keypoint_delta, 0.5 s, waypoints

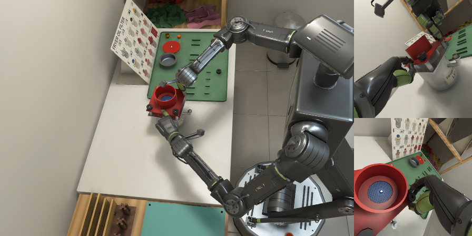R -85 1164 967, 1 100 -1, -22 1 98, 25, tips 11 27 123, 24 66 125, 6 67 125, -10 40 64, -21 39 57. L -165 1213 809, -28 82 51, 40 58 -71, 0, tips 33 -78 95, 29 -110 121, 5 -40 64, -10 -38 58, -22 -37 55. Base. Camera 2087, -8 82 57, 100 9 0

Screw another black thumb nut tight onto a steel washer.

R502500501514501532484500468t504504501i499496501m500496501r500500502l500500502 L500503501501502497501502498t500500500i499507502m500500500r500500500l500500500 B500500500
